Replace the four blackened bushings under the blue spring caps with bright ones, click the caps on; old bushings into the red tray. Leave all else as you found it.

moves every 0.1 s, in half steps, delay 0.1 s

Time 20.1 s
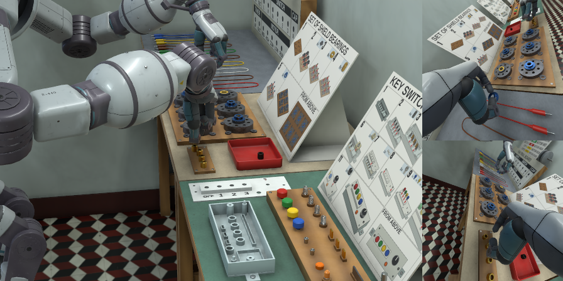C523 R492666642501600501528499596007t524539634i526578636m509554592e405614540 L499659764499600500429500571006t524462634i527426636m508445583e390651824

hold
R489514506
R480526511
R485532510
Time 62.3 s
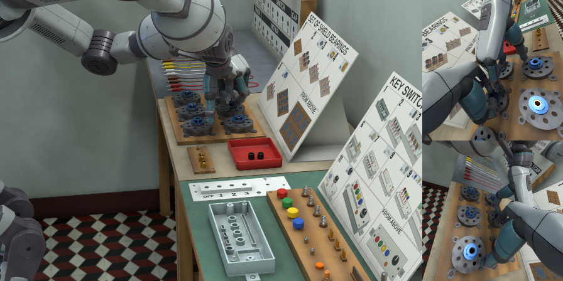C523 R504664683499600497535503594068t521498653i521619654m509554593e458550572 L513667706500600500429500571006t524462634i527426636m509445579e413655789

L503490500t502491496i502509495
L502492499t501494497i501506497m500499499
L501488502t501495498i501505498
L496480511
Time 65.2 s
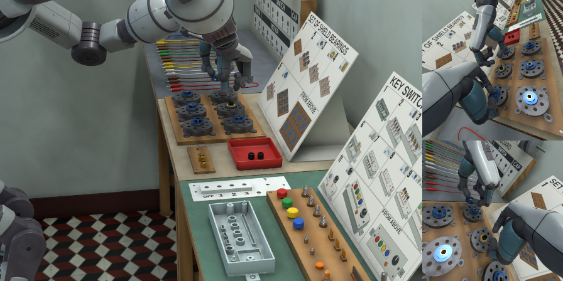C523 R515658703500600500559500581006t524538632i527575634m509554591e469545587 L504659737500600500429500571007t524462634i527427636m509444578e401653810

hold
hold
R496508508
R490518516 Li500504498m500501501
R490532516 Lt501496498m500501502
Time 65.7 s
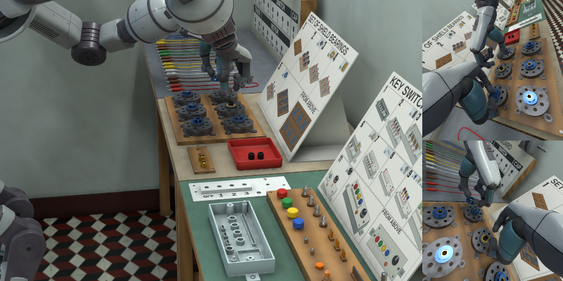C523 R515659704500600500559500580007t525539633i527578635m509554593e469546588 L503659737500600500429500571007t524462634i527427636m509444578e401653810

R495538509
R500536503 Lm500500502
R500524500 Li501503498
R499514498 Lm500500502
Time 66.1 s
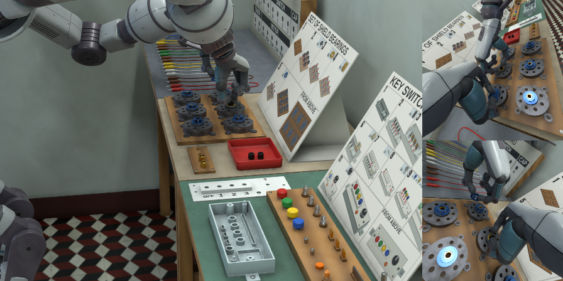C523 R514666706500600500559500581007t525539633i527578635m509554593e472550590 L504659737500600500429500571006t524462634i527427636m509445580e401653810

R500504500
hold
Rt500502500i500498500
Rt500505500i500495500
hold
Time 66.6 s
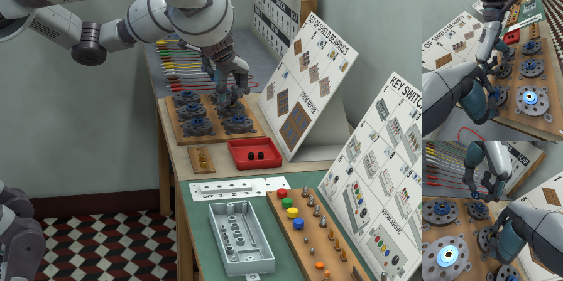C523 R514667706500600500559500581004t525541633i527576635m509554593e472552590 L504659737500600500429500571006t524462634i527426636m509445582e401653810

Ri500495500
Rt500502500i501495500
Rt500498500i500499500
Rt500501499i501498498m500500498
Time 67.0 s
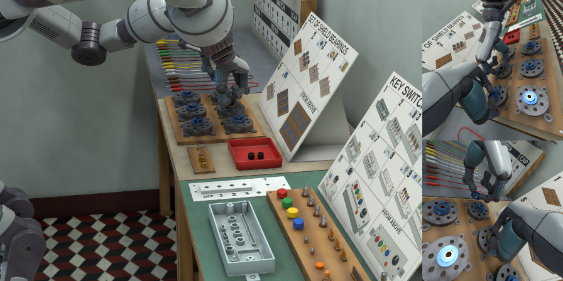C523 R514667706500600500559500581000t525543633i527572636m509554593e472552590 L504659737500600500429500571006t524462634i527426636m509445582e401653810

Rt500504498i500496497m500499496
Rt501505497i501496497
Rm500500496
Rt501506498i501494498m500500496
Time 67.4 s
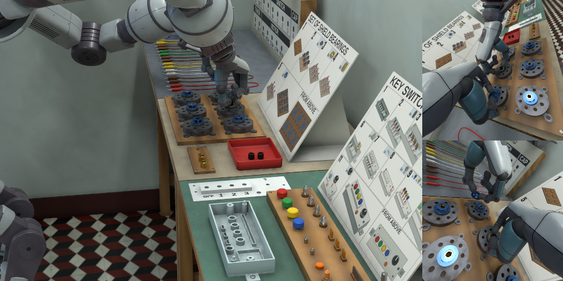C523 R514667706500600500559500581000t525543633i527572635m509553589e472552590 L504659737500600500429500571006t524462634i527426636m509445582e401653810

Rm500500496
Rt500506498m500500496
hold
Rm500500496
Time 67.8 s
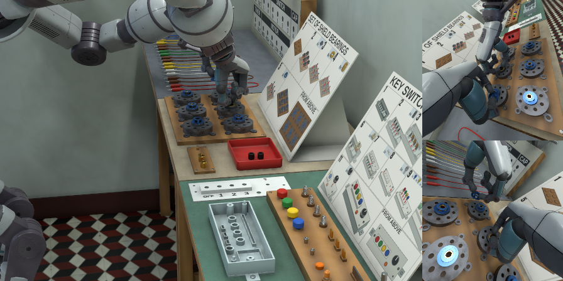C523 R514667706500600500559500581000t525543633i527572636m509554584e472552590 L504659737500600500429500571006t524462634i527426636m509445582e401653810

hold
Rm500500497 L499500498
Rm500501498
hold
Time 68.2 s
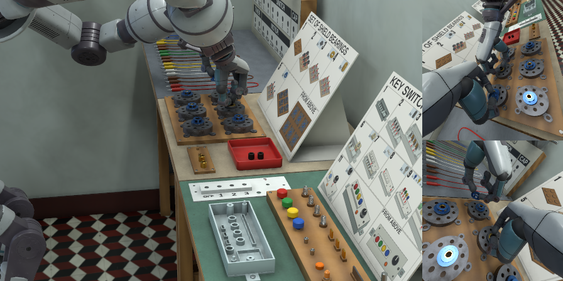C523 R514667706500600500559500581000t524543633i527572636m509554581e472552590 L503659737500600500429500571006t524462634i527426636m509445582e401653810

Rm500502498
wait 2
R500498500
R500494500
R500488500
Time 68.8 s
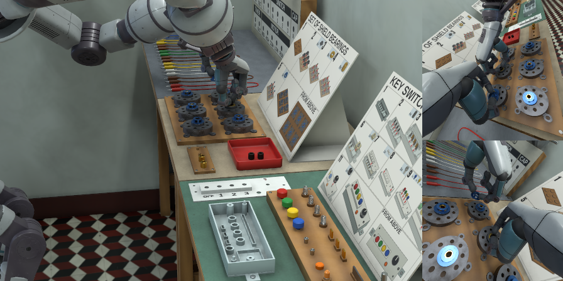C523 R514667706500600500559500581001t524543633i527572636m509556578e472552590 L503659737500600500429500571006t524462634i527426636m509445582e400653810

R499482498
R501474492
R506468479
R514474450 L500498500
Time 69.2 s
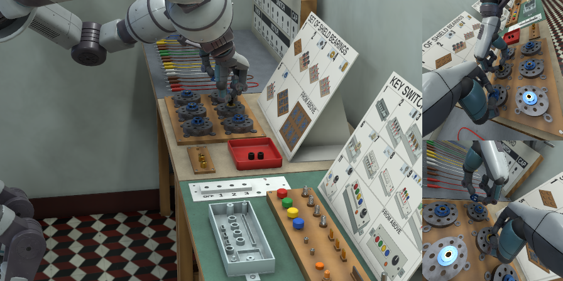C523 R514664705500600500559500581001t524543633i527572636m509556578e471549589 L503659737500600500429500571006t524462634i527426636m509445582e400653810

R518482421e457488444
R522492400e448496429
R526498392e446502430
R527500391e443512430
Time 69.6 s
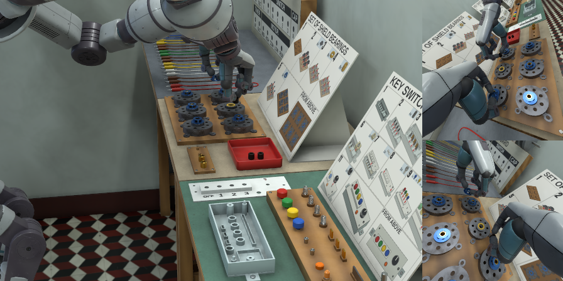C523 R518659687500600501559499581001t524543633i527572636m509556578e459547574 L503659737500600500429500571006t524462634i527426636m509445582e400653810

R526500392e440528425
R526500392
R526500389
R526508389
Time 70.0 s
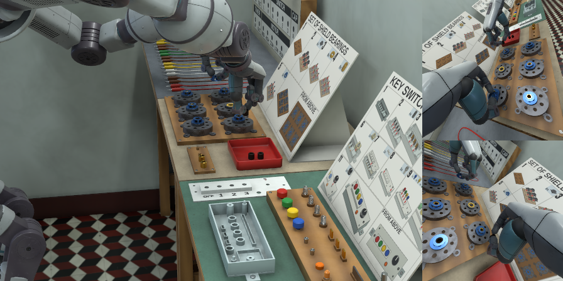C523 R522659667500600501559499581001t524543633i527572636m509556578e449553562 L503659737500600500429501571006t524462634i527426636m509445582e400653810

R525518397
R518540424
R512560452
R507560477
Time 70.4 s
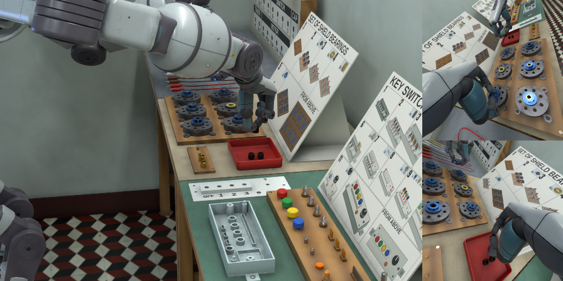C523 R527663646500600501559499581001t524543633i527572636m509556578e438566551 L503659737500600500429500571006t524462634i527426636m509445582e400653810

R502546493t501505498i501496498
R500524500t500502499i500499499
Rt500499500i500501500
hold
